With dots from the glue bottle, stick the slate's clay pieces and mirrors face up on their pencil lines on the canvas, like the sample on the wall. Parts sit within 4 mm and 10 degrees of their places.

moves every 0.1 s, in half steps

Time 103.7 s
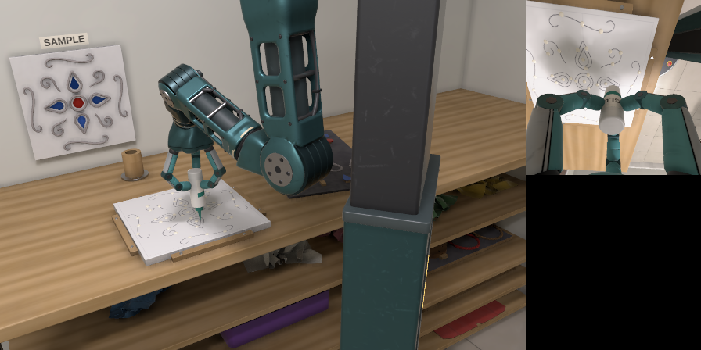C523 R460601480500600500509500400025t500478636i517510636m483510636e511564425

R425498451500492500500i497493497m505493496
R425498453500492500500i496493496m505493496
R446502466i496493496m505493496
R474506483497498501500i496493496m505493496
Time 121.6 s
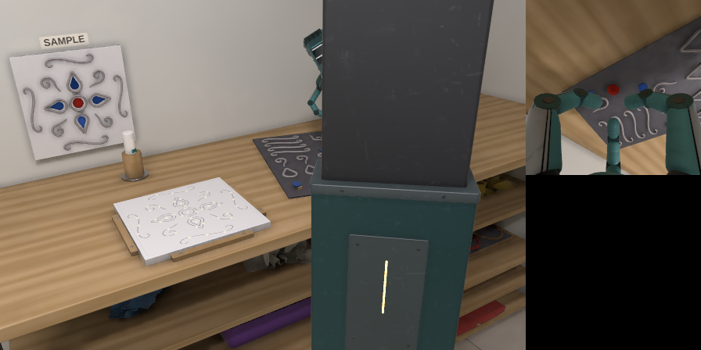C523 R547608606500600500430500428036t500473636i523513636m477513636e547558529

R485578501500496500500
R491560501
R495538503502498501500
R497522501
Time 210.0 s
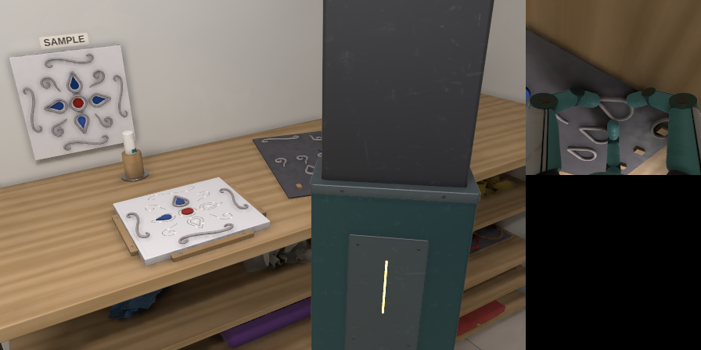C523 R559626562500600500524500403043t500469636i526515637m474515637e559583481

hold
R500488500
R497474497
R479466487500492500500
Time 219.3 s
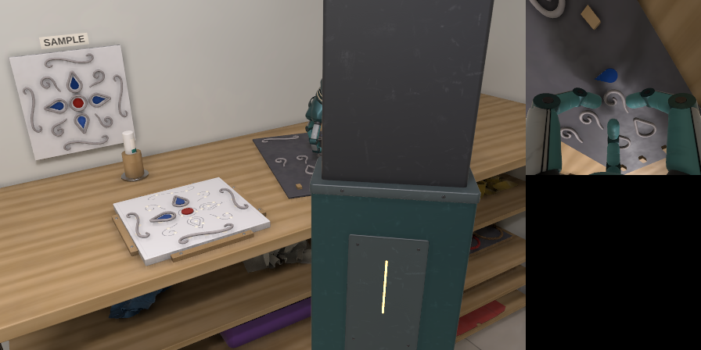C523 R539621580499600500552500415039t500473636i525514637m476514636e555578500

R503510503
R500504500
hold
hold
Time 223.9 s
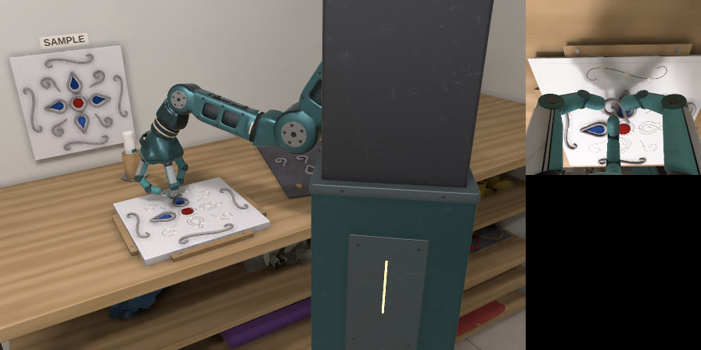C523 R437618508500600501600500499027t500478636i518510637m481511636e517571485

R442512458499488502500
R464516474
R483514488499498502500m504496497
R495510496
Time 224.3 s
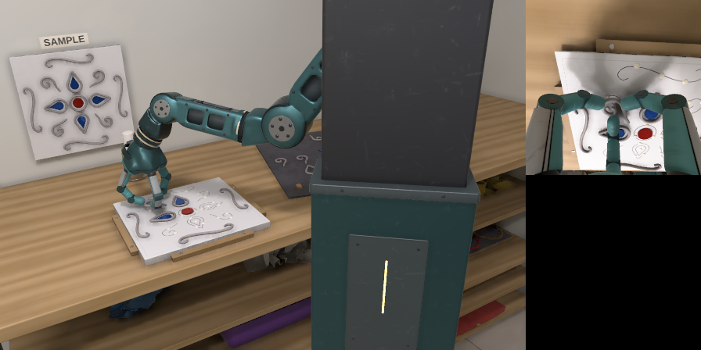C523 R430622503500600500600500503027t500478636i518510637m481511636e511568484

Rm504496497
Rm504496497
Rm504496497
Rm504496497
R500504500500498500500m504496497
R502510501i496497498m504496497
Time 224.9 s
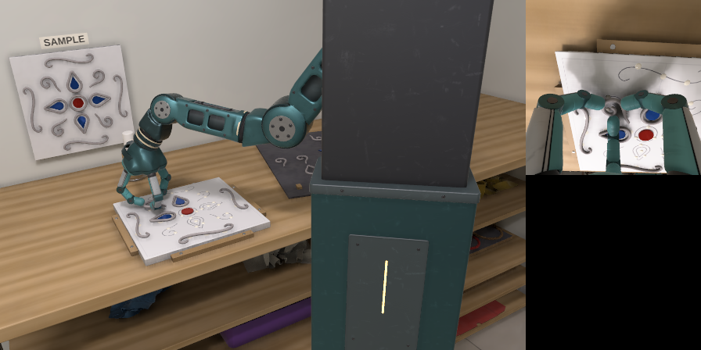C523 R430622503500600500600500503027t500478636i518510637m481511636e511568484

R501512503i496497498m504496497
R500510500i496497498m504496497
Ri496497497m504496497
Rm504496497
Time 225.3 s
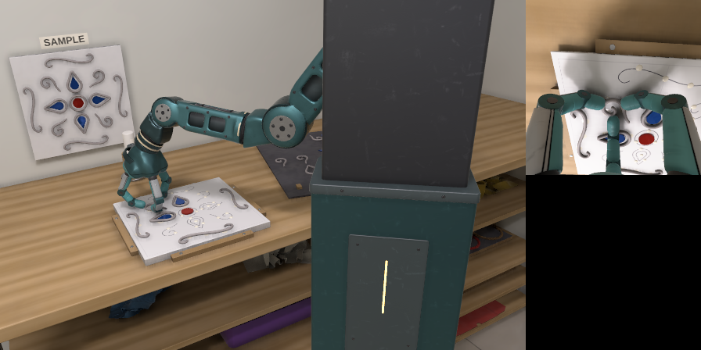C523 R430624503500600500600500504027t500478636i518511636m481511636e511568484

Rm504496497
Ri496497498m504496497
Ri497497498m504496497
Ri497497498m504496497
Ri497497498m504496497
R500500500i497497498m504496497
R500498500i497497498m504496497
Ri497497498m504496497
Ri497497498m504496497
R500498500i497497498m504496497
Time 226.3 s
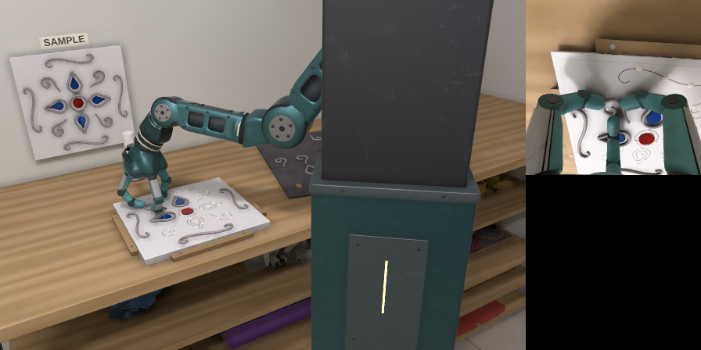C523 R430624503500600500600500504027t500478636i518511636m481511636e511568484

Ri497497498m504496497
Rt500503498i497497498m504496497
Ri497497498m504496497
Ri497497498m504496497
Ri497497498m504496497
Ri497497498m504496497
Ri497497498m504496497
R500498500i497497498m504496497
Ri497497498m504496497
Ri497497498m504496497
Ri497497498m504496497
Ri497497498m504496497
Ri497497498m504496497
Ri497497498m503496497
Rt500502498i498498498m503497498
Rt500501499i499499499m501499499
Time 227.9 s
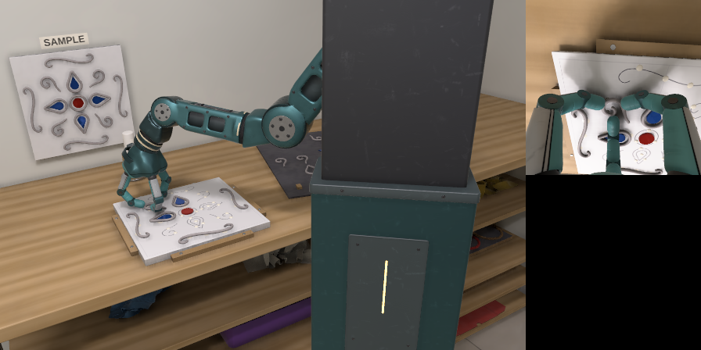C523 R430623503500600500600500504027t500478636i518511636m481511636e511568484

Rt500499500i501500500m499500500
Rt500498500i501501500m499501500
Rt500497500i502501500m498501500
Rt500495500i505503500m495503500
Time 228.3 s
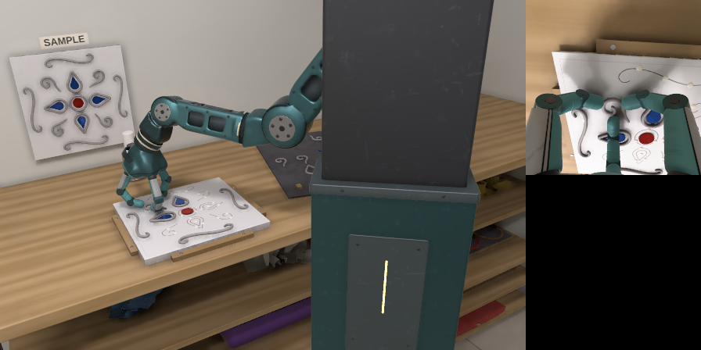C523 R430623503500600500600500504030t500475636i520511636m480512636e511568484

Ri505503500
hold
hold
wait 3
R500498500
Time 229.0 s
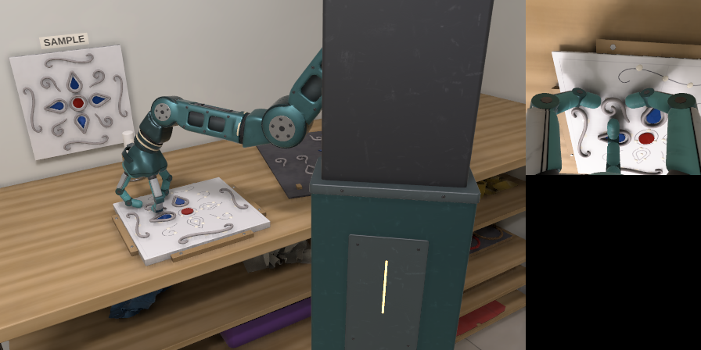C523 R430623503500600500600500504039t500472636i524514636m476514636e511568484

R502488501
R504478506500496500500
R520478523500480500500
R540484544500464500500
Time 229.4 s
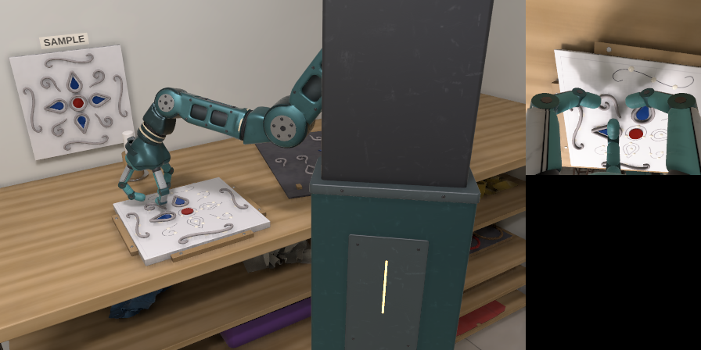C523 R433619506500600500599500514039t500472636i524514636m476514636e512568485

R560492568499448497500
R574496583500434500500
R583496590506426508500
R589496588514426515500
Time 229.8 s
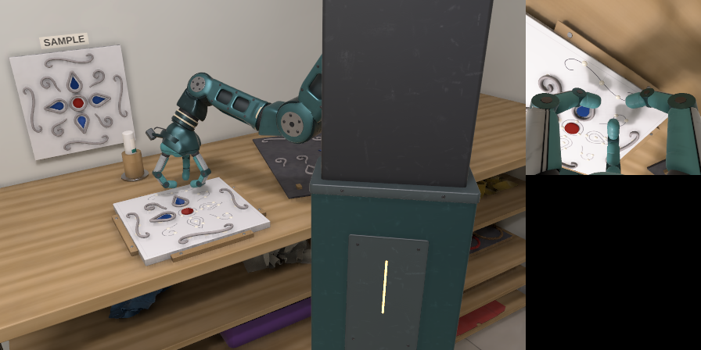C523 R449618524495600503580502559039t500472636i524514636m476514636e519570495

R593492584528426524500
R593490583539428527500
R596494581550430522500
R596498579558434515500
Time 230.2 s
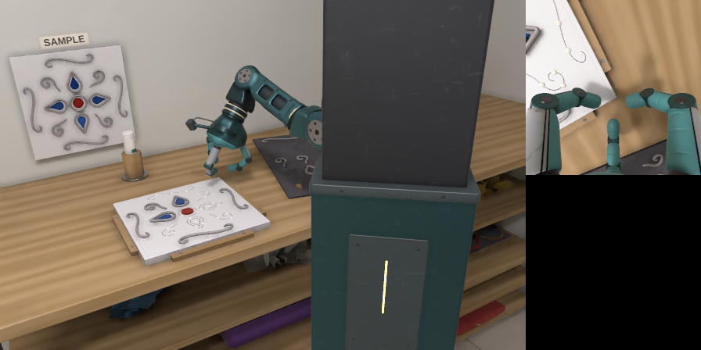C523 R470616542470592525539488591039t500472636i524514636m476514636e534576496

R596490575564440504500
R596480573570444493500
R596474573571450481500
R599474572570454472500
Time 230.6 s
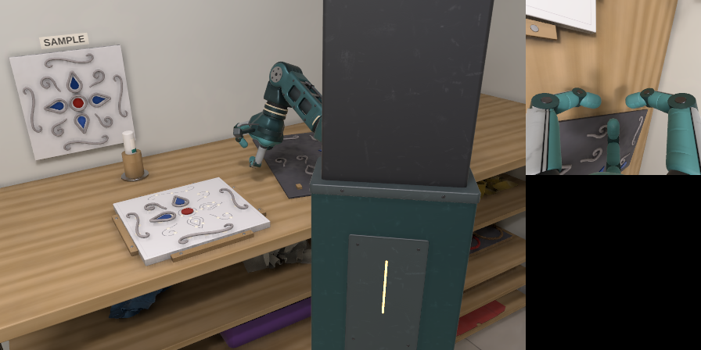C523 R490612559459575552499442582039t500472636i524514636m476514636e545580490

R599480570562458459500
R601488570553462446500
R601500570538462434500
R603510571521462427500
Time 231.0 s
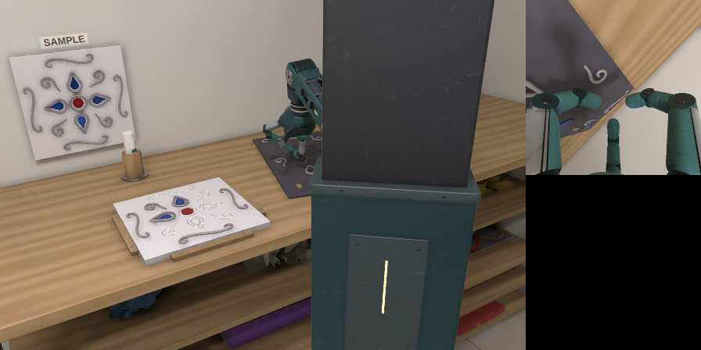C523 R513610573470570564450431552039t500472636i524514636m476514636e549581489

R602518569501458427500
R597526565480456431500
R588530560463456438500
R574528551451460449500
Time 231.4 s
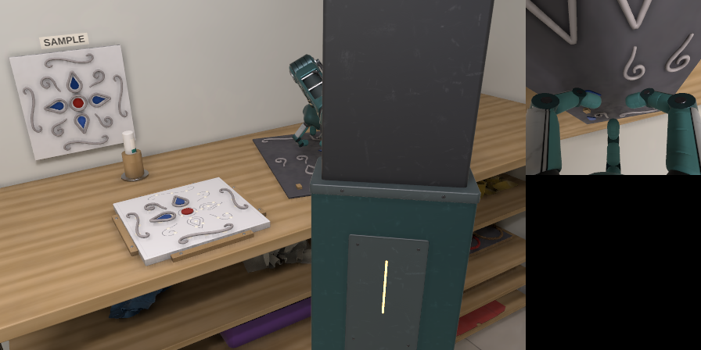C523 R534617585489591541411472537039t500472636i524514636m476514636e546575504

R557524539447468464500
R539520529449476477500
R524516518460484487500
R512510508473492491500
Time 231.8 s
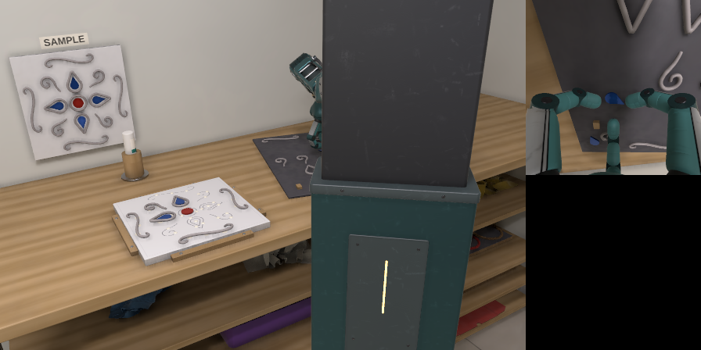C523 R542622589499600506404497527039t500472636i524514636m476514636e543561525

R503508503485498495500
R500504500492500498500
R500502500496500499500
hold
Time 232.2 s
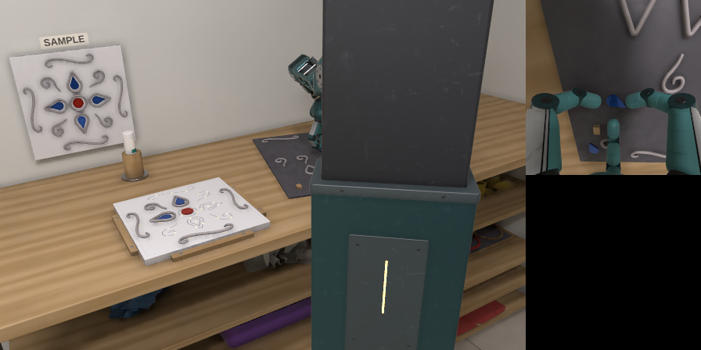C523 R542623589500600500404500527039t500472636i524514636m476514636e542556531

hold
hold
R500510500t500501500
R500522500499502502500t500503499i497498498m503498498
R499520502t500503500i498499500m502499500
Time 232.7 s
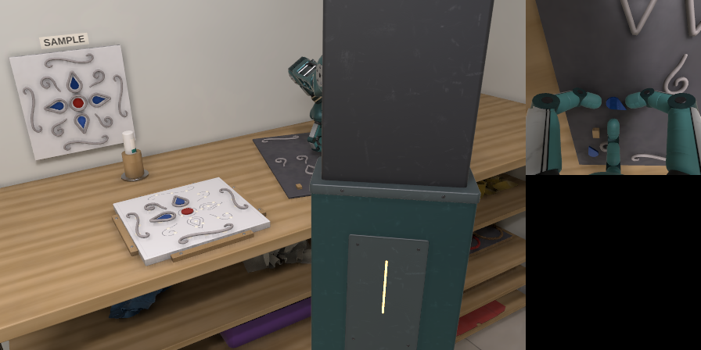C523 R542625589500600500404500527038t500473636i524514636m476514636e542555531

R499512502t500501500i498499500m501499500
Rt500502499i497498499m503498499
Rt500499500i499500500m500500501
Rt500501500i497498499m503498499
Rt500500501i501500501m500500501
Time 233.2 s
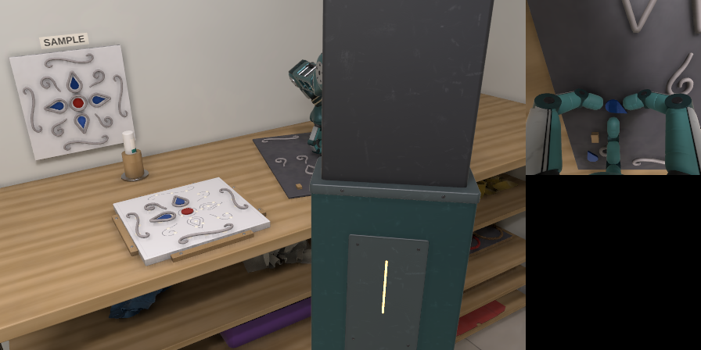C523 R542626589500600500404500527033t500475636i521512635m479512636e542554532

R500502500t500501500i498499500m502499500
Rt500504501i497498501m503498501
R500498500t500505501
Ri496498501m504498501
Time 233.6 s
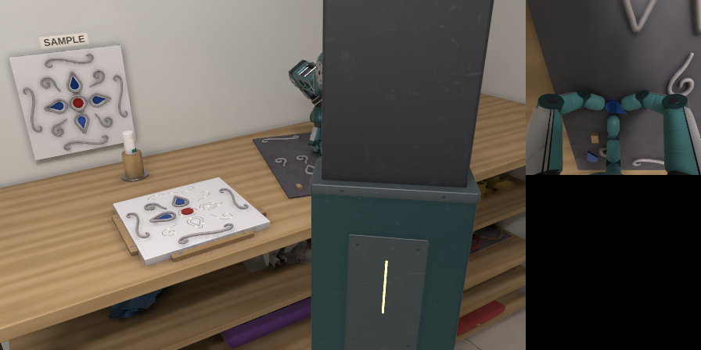C523 R542626589500600500404500527026t500478637i518510636m482511636e542554532

Rt500504500i496498500m504498500
Rt500504500i496498500m504497500
Rt500504500i495497500m505497500
Rt500504500m504497500
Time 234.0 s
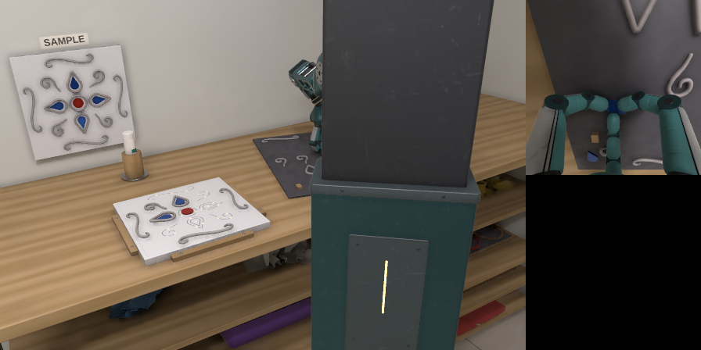C523 R542626589500600500404500527017t500483637i514508637m486508637e542554532

R500502500t500500499i498499499m502499499
Rt500502498i496498496m504498496
R500502500t500502497i495497495m505497495
Ri495497496
